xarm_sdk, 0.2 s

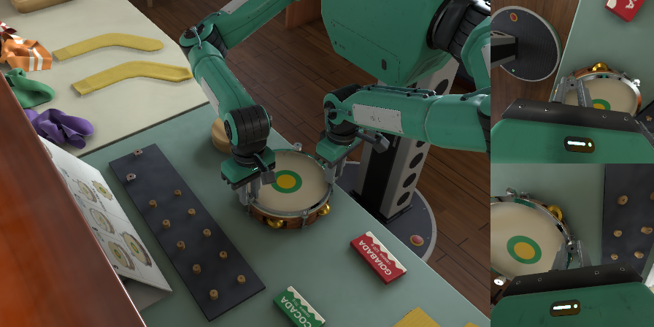R 564 102 72, 0 1 -100, 100 1 0, 21. L 363 164 72, 0 -1 -100, 99 16 0, 21. Base. Camera 968 675 877, -40 -58 -71, -82 58 -1
right.set_servo_cartesian([563.7, 102.0, 72.3, -179.9, -0.6, 90.5])
right.set_gripper_position(161)
left.set_servo_cartesian([363.1, 164.3, 71.9, -179.8, 0.4, 99.5])
left.set_gripper_position(161)
base.move(0.0, 0.0, 0.0)

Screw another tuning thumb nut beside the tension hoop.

right.set_servo_cartesian([564.6, 101.4, 69.4, -179.9, -0.6, 88.0])
right.set_gripper_position(86)
left.set_servo_cartesian([362.8, 165.0, 68.2, -179.7, 0.4, 97.0])
left.set_gripper_position(85)
base.move(0.1, -0.1, 0.0)
